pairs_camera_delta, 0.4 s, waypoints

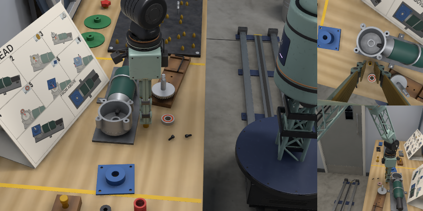R -38 19 1245, -1 75 66, -6 -66 75, 33. Camera 889, 0 -75 -66

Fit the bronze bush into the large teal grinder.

position x=+1 y=+17 z=+15
